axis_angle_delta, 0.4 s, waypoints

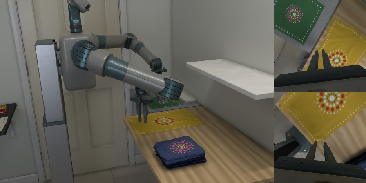R 375 -107 87, 0 0 -100, 67 -74 0, 29. L 571 159 95, 8 1 -100, 63 -78 4, 16. Base. Camera -31 -1631 764, 23 92 -30, 97 -26 -5

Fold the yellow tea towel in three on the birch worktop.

right position: -1.1 0.3 0.4; rotation: 0.00 0.00 1.00 20.7
left position: -10.0 -0.1 0.2; rotation: -0.05 0.14 0.99 22.9; gripper: 2.1
base: 0.0 0.0 0.0
